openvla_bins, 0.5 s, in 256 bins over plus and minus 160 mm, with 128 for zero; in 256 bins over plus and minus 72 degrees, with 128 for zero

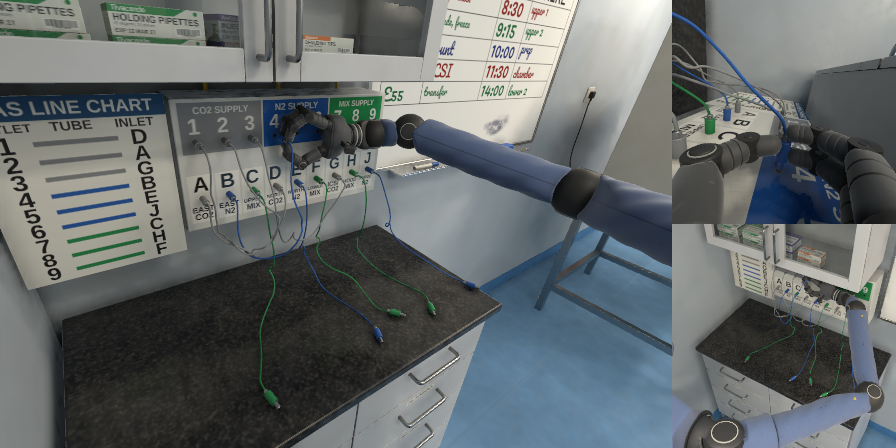R -123 -195 802, -86 18 -48, 13 -82 -55, 5, tips 0 -15 158, 15 11 160, -15 14 161. Base. Camera 644, 7 -88 -47

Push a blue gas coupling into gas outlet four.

121 126 130 128 128 128 0 128 128 128 128 128 128 128 128 128 128 128 128
